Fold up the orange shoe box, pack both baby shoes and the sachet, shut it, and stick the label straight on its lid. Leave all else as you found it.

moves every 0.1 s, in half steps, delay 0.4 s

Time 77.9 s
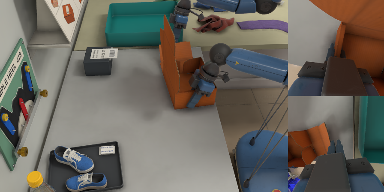C541 R525691560476594474493525597008e616644556 L533705469459591493485500599013e631652445

R505478433496494501500
R506490428
R506504428498496501500
R505518426497494497500
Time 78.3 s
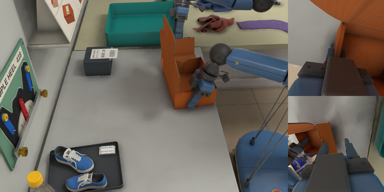C541 R527680548483587453492546588062e613642557 L533705469459591493485500599013e631652445

R506532428497494495500
R506546434497494490500
R505554447503494489500
R502544468517496495500
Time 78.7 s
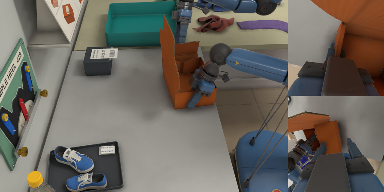C541 R529677535484586451490548587070e615644552 L533705469459591493485500599013e631652445

R501530487530498503500
R497524497537500507500
R494526500539500508496
R490528503538502511500
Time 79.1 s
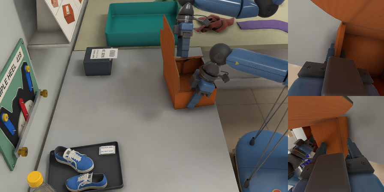C541 R531686519492586450488549586069e614644547 L533705469459591493485500599013e631652445

R485532506535502514490
R481534507528502522500
R477536508520502528485
R475536509509502533500
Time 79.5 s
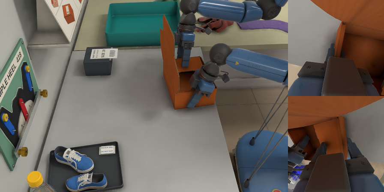C541 R531691517490595469486529595070e616644542 L533705469459591493485500599013e631652445

R475532509503500534483
R482520511509500525500
R490506515515500510492
R492502519516500504500
